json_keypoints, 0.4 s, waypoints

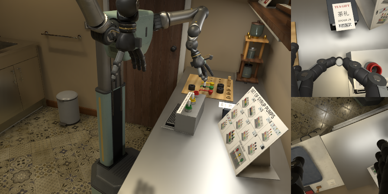R 449 -499 1320, 0 0 -100, 0 100 0, 126, tips 0 -75 145, 23 74 147, 0 74 147, -23 74 147. L 490 237 1075, 50 4 -87, 8 -100 0, 8, tips 0 13 144, 23 -78 145, 0 -12 146, -23 -80 145. Base. Camera 974 -1141 1626, -51 74 -44, 82 58 3
{"right": {"points": [449.8, -499.4, 1440.1, 449.4, -572.3, 1320.1, 449.5, -426.2, 1320.2], "thumb": [0.0, -75.3, 145.1], "index": [23.0, 73.6, 146.7], "middle": [0.0, 73.6, 146.7], "ring": [-23.0, 73.6, 146.7]}, "left": {"points": [430.2, 232.4, 1179.1, 491.2, 223.0, 1075.2, 489.1, 250.7, 1075.2], "thumb": [0.0, 13.4, 144.5], "index": [23.0, -78.4, 145.1], "middle": [0.0, -12.1, 146.2], "ring": [-23.0, -79.5, 145.0]}, "base": [0.0, 0.0, 0.000]}

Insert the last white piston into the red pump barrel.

{"right": {"points": [449.3, -500.9, 1439.8, 449.1, -573.8, 1319.7, 449.2, -427.7, 1320.0]}, "left": {"points": [398.8, 142.1, 1202.6, 458.2, 135.0, 1098.1, 457.4, 155.0, 1098.2], "thumb": [0.0, 5.3, 141.2], "index": [23.0, -78.2, 145.2], "middle": [0.0, 1.0, 140.9], "ring": [-23.0, -79.4, 145.0]}}
